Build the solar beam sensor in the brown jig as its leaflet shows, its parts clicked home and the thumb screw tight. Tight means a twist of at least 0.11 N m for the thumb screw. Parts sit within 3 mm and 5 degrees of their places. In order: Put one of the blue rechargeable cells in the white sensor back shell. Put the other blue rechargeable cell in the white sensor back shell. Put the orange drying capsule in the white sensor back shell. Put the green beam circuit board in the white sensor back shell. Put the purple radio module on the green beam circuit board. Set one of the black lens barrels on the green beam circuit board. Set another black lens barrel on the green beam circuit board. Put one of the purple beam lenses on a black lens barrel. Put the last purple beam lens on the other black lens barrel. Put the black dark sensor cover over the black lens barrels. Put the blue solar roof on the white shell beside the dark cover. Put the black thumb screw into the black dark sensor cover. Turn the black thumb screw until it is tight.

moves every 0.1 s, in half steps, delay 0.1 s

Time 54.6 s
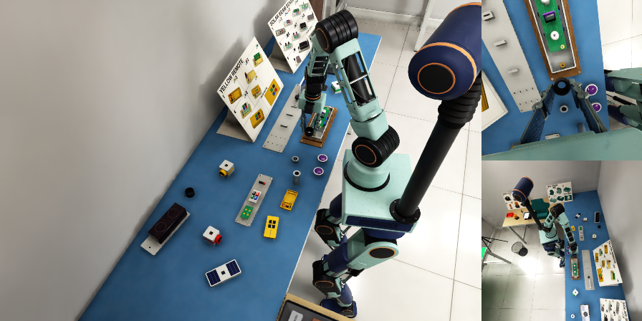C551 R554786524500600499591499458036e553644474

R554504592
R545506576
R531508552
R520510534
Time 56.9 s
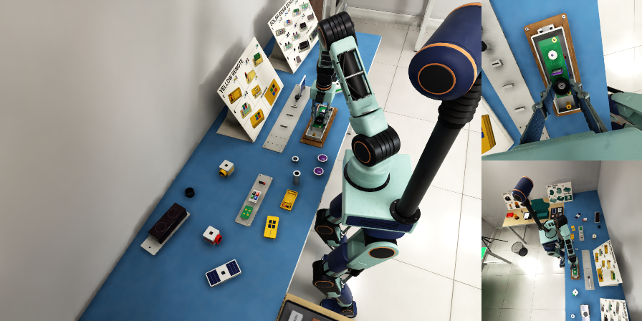C551 R565794542500600500590500457037e557654490

R500500500500498500509
R500500500
hold
R500496500
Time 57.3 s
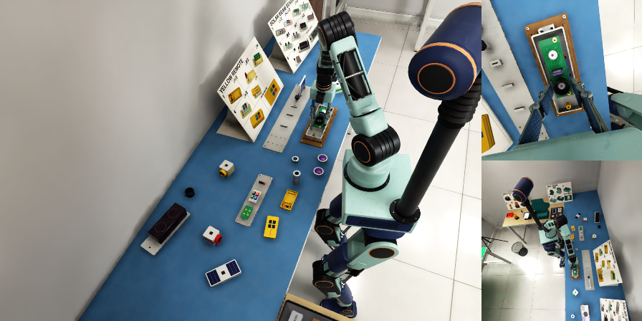C551 R565794542500600500591500458046e557654490

R500478500
R494462497500500500510
R465472479
R434492459
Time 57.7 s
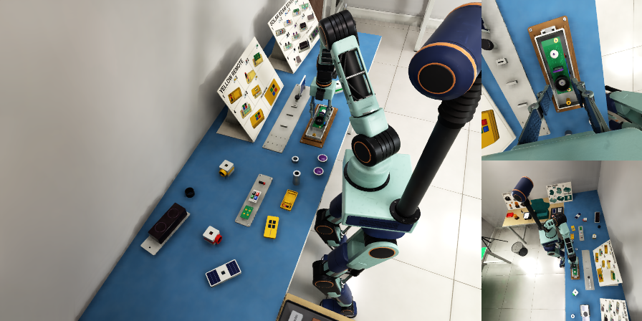C551 R562789540500600500591501458056e556650485

R410500447
R401500442
R401500439
R401500439
